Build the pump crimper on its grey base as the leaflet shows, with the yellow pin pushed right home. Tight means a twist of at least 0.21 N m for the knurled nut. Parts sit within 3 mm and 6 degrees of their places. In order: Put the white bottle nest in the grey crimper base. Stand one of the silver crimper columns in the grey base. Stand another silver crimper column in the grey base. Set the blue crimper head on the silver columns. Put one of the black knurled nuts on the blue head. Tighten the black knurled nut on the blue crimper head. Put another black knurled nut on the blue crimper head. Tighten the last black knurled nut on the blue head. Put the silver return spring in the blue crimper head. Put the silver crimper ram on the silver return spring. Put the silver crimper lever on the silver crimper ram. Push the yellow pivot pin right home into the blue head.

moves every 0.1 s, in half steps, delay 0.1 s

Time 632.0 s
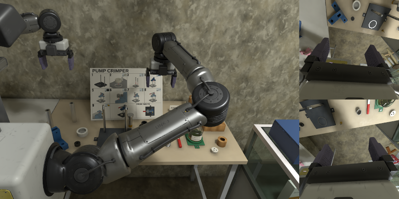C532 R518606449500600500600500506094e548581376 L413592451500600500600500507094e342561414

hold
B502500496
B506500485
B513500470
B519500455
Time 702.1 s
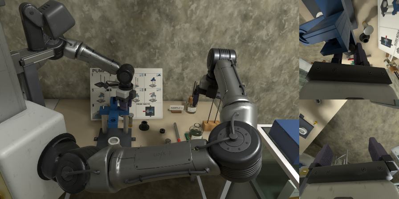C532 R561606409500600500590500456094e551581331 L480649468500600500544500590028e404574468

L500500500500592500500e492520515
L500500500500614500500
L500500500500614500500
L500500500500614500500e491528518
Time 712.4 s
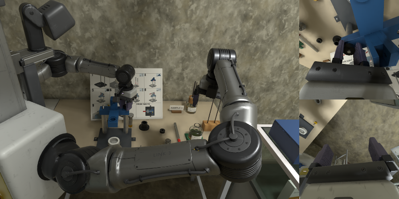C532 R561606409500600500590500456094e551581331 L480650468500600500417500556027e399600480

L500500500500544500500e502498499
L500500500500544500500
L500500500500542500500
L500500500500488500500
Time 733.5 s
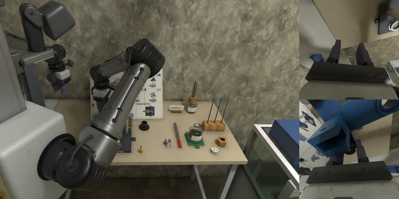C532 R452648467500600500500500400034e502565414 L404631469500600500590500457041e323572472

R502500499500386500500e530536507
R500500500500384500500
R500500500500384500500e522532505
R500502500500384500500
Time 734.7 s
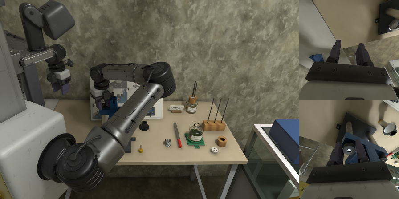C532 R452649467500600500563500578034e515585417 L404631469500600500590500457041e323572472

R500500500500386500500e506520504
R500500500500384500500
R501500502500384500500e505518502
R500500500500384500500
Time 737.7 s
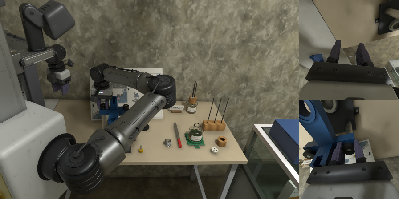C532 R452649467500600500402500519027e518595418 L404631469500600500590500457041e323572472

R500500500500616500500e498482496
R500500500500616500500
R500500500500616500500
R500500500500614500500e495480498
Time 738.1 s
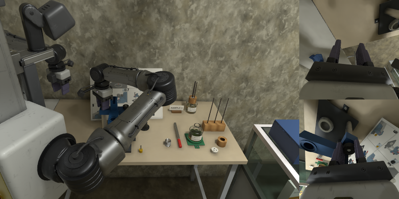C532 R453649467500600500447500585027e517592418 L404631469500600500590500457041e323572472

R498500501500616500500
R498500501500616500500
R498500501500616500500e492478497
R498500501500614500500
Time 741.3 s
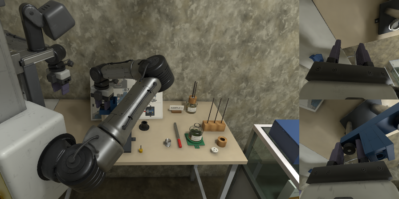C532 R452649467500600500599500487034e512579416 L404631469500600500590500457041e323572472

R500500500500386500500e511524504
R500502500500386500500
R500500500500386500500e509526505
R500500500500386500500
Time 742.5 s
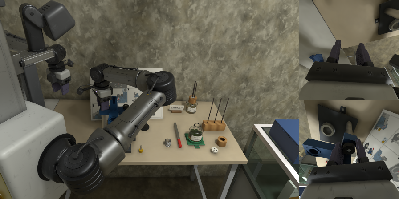C532 R452649467500600500431500572034e517593418 L404631469500600500590500457041e323572472

R500500500500386500500
R500502500500384500500e504514500
R500500500500384500500
R500498500500384500500
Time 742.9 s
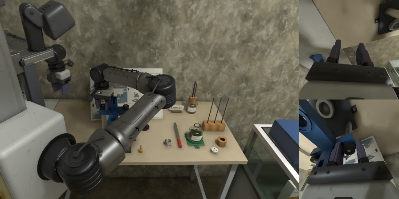C532 R452649467500600500400500499034e518596419 L404631469500600500590500457041e323572472

R500500500500386500500e504514500
R500502500500392500500
R500500500500430500500
R500500500500472500500
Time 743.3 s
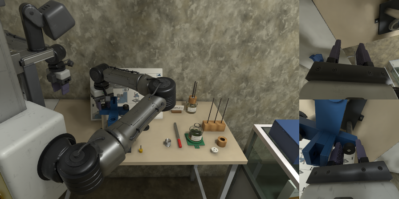C532 R452649467500600500424500434034e518599419 L404631469500600500590500457041e323572472

hold
R500500500500500500466
hold
hold
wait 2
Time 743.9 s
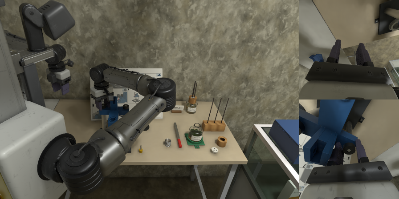C532 R452649467500600500426500433030e518599419 L404631469500600500590500457041e323572472

hold
hold
hold
R500500500500546500500
R500500500500592500500e499488498
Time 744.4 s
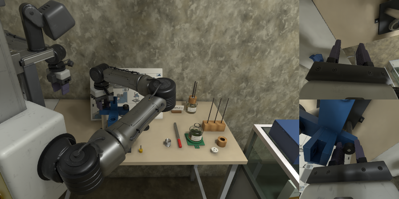C532 R452649467500600500419500441028e518599419 L404631469500600500590500457041e323572472

R500500500500614500500
R500500500500614500500e498480496
R500500500500616500500
R500500500500616500500
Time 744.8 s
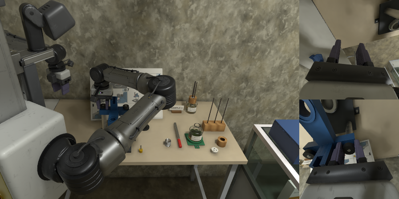C532 R453649467500600500402500519028e518596419 L404631469500600500590500457041e323572472

R500500500500616500500e498480496
R500500500500616500500
R500500500502614499500
R500500500502614499500e495482498
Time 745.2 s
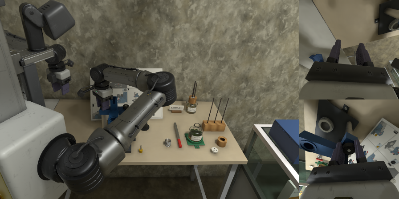C532 R453649467500600500447500585028e517592418 L404631469500600500590500457041e323572472

R498500501500616500500
R498500501500616500500e494476496
R498500501500616500500
R498500501500616500500e492476497
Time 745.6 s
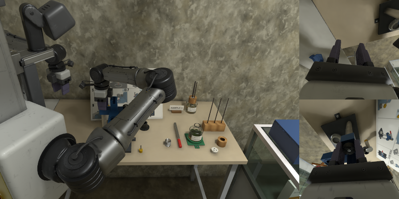C532 R453649467500600500526500597028e516588418 L404631469500600500590500457041e323572472

R498500501500614500500
R498500501500616500500e492478497
R499500503500616500500e489474496
R499500503500616500500
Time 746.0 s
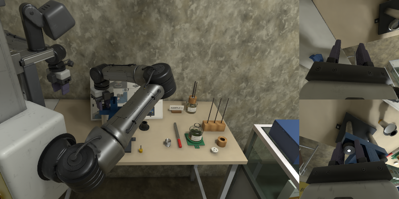C532 R453649467500600500589500546028e514583417 L404631469500600500590500457041e323572472

R499500503500614500500e486474498
R499500503500616500500
R499500503502616499500e485470496
R501500502502616499500
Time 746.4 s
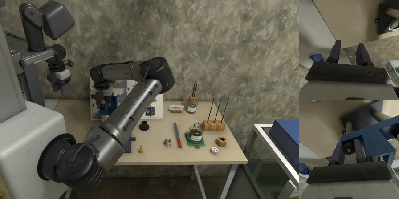C532 R452649467500600500594500467028e511578416 L404631469500600500590500457041e323572472

R501500502500616500500e479466495
R501500502500614500500
R501500502500614500500
R501500502500616500500e473464495
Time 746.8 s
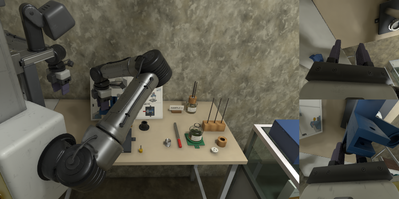C532 R452649467500600500540500408028e508571415 L404631469500600500590500457041e323572472

R501500502499616498500
R501500502499608498510
R501500502500570500505
hold
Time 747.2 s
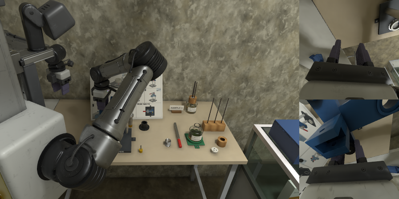C532 R452649467499600500471500404028e503565414 L404631469500600500590500457041e323572472

hold
R501500502501500497500
hold
R499500498500492500500
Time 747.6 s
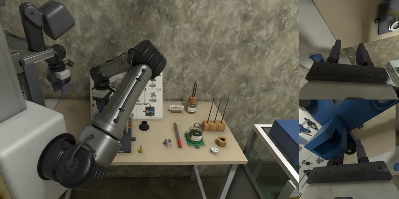C532 R452649467500600500469500405033e502565414 L404631469500600500590500457041e323572472

R499500498498454501500e512512501
R500500500500412500500
R500500500500390500500e527532505
R500502500500384500500
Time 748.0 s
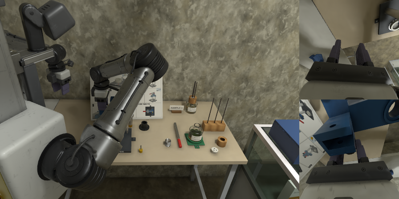C532 R452649467500600500520500402033e506569415 L404631469500600500590500457041e323572472

R500500500500384500500e525534505
R500500500500386500500
R500500500500386500500e518530505
R500502500500384500500
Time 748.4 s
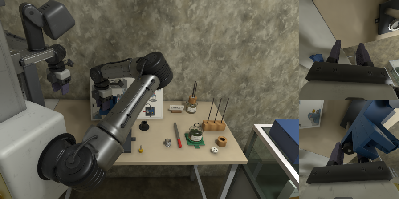C532 R452649467500600500585500448033e511576416 L404631469500600500590500457041e323572472

R500500500500384500500e515528504
R500500500500386500500
R500500500500384500500e511524504
R500502500500384500500
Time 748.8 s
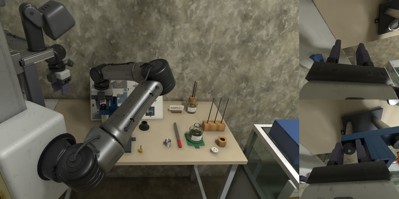C532 R452649467500600500596500527033e514582417 L404631469500600500590500457041e323572472

R500500500500384500500
R500500500500386500500e508522503
R500500500500386500500
R500500500500386500500
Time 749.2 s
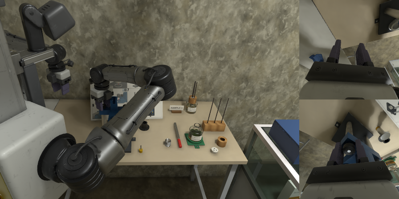C532 R452649467500600500546500589033e516587418 L404631469500600500590500457041e323572472

R500502500500384500500e506520504
R500500500502384499500
R500500500500384500500
R500500500500384500500e505520502
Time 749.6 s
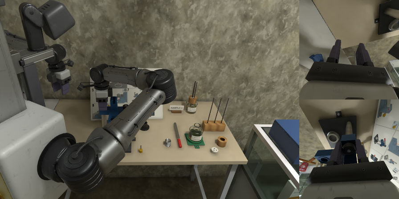C532 R452649467500600500466500594033e517592418 L404631469500600500590500457041e323572472

R500500500500386500500
R500500500500384500500e503512501
R500500500500386500500
R500500500500384500500
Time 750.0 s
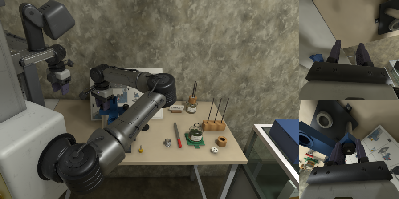C532 R452649467500600500408500539033e518595419 L404631469500600500590500457041e323572472

R500500500500384500500e504514500
R500500500500384500500
R500500500500384500500
R500502500500392500500e503512501
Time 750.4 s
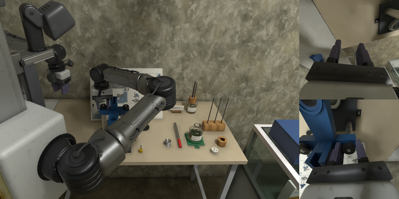C532 R452649467500600500409500459033e518599419 L404631469500600500590500457041e323572472

R500500500500430500500
hold
R500500500500496500500
R500500500500500500466
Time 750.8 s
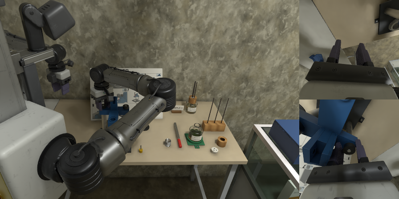C532 R452649467500600500426500433033e518599419 L404631469500600500590500457041e323572472

hold
hold
hold
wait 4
R500500500500546500500
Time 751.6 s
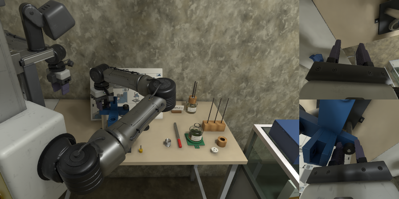C532 R452649467500600500426500433028e518599419 L404631469500600500590500457041e323572472

R500500500500590500500
R500500500500612500500e497486499
R500500500500612500500
R500500500500612500500e498480496
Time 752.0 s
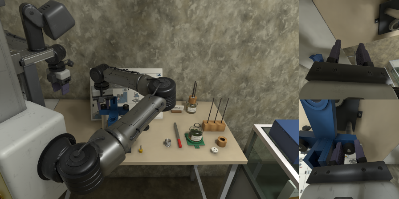C532 R452649467500600500401500487028e518597419 L404631469500600500590500457041e323572472

R500500500500612500500
R500500500500614500500
R500500500500614500500e496480497
R500500500500612500500
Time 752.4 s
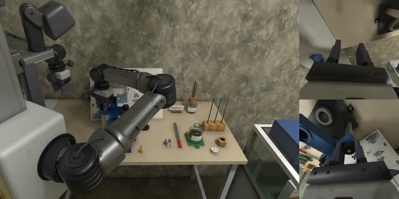C532 R453649467500600500422500562028e518594418 L404631469500600500590500457041e323572472

R500500500500612500500
R500500500500614500500e495482498
R500500500500612500500
R498500501500612500500
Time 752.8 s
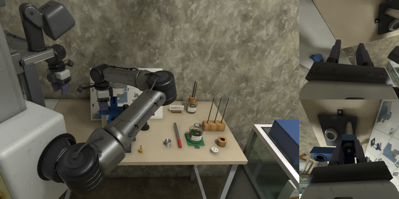C532 R453649467500600500491500600028e517590418 L404631469500600500590500457041e323572472

R498500501500612500500e491480500
R498500501500614500500
R498500501500614500500e490476498
R500500500500612500500
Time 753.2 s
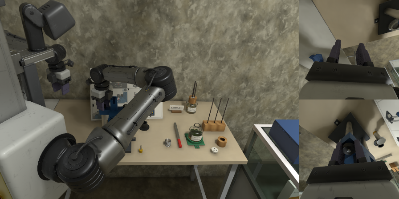C532 R453649467500600500565500576028e515586417 L404631469500600500590500457041e323572472

R499500503500612500500e487472497
R499500503500612500500
R499500503500612500500
R501500502500614500500e485472496
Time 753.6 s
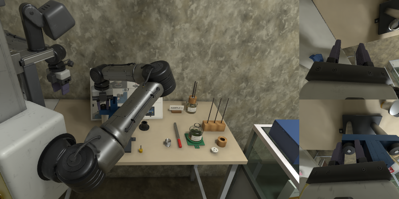C532 R452650467500600500600500506028e513581417 L404631469500600500590500457041e323572472

R501500502500608500500
R501500502500584500500
R501500502500558500500
R501500502500542500500e491486500
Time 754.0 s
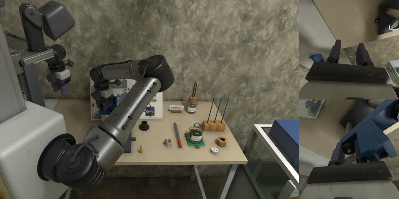C532 R452650467500600500582500442028e511576416 L404631469500600500590500457041e323572472

R501500502500540500500
R501500502500540500500
R501500502500538500500
R501500502500538500500
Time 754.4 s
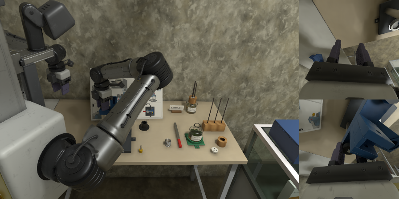C532 R452650467500600500562500421028e509574416 L404631469500600500590500457041e323572472

R501500502500538500500
R501500502500528500500e490488498
R501500502500518500500
R501500502500514500500
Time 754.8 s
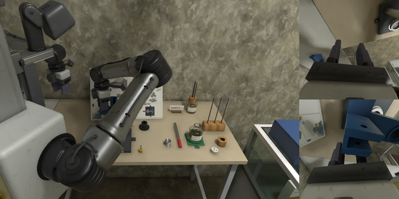C532 R452650467500600500542500409028e508572415 L404631469500600500590500457041e323572472

R501500502500514500500
R501500502500512500500
R501500502500512500500
R501500502500514500500
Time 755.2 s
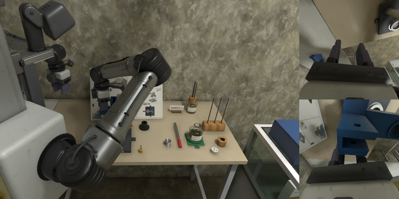C532 R452650467500600500534500406028e507571415 L404631469500600500590500457041e323572472

R501500502500514500500
R500500500500498500500
hold
hold
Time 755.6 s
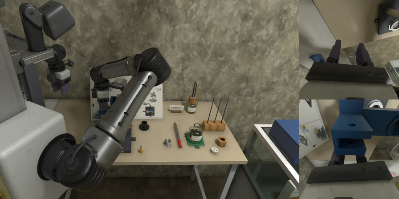C532 R453650467500600500531500405028e507571415 L404631469500600500590500457041e323572472

hold
hold
R500500500500514500500
R500500500500528500500
R500500500500524500500
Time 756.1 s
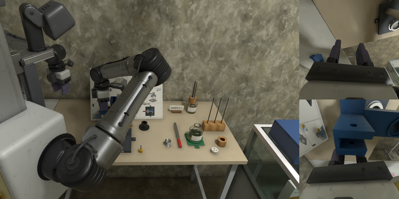C532 R452650467500600500526500403029e507571415 L404631469500600500590500457041e323572472

hold
R500500500500504500500
hold
hold
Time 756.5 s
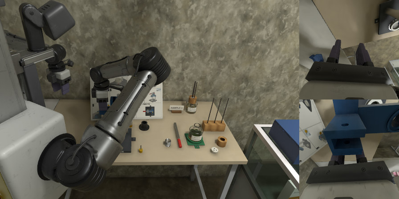C532 R452650467500600500519500402029e507570415 L404631469500600500590500457041e323572472

R500500500500512500500
R500500500500520500500
hold
R500500500500506500500
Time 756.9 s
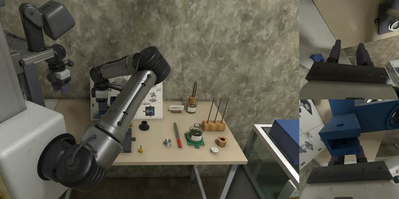C532 R452650467500600500511500401029e506570415 L404631469500600500590500457041e323572472

hold
hold
R500500500500512500500
R500500500500520500500
R500500500500516500500
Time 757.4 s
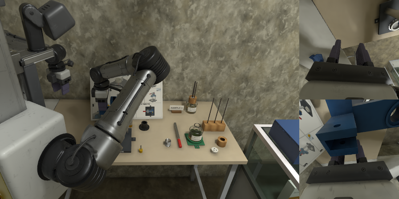C532 R452650467500600500504500400028e506569415 L404631469500600500590500457041e323572472

hold
hold
R500500500500510500500e493490499
R500500500500518500500
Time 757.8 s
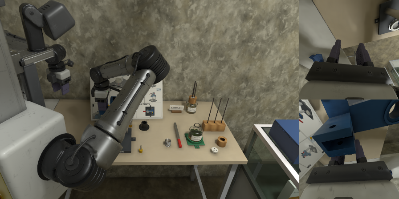C532 R452650467500600500499500400028e505569415 L404631469500600500590500457041e323572472

R500500500500516500500
hold
hold
R500500500500500500514
hold
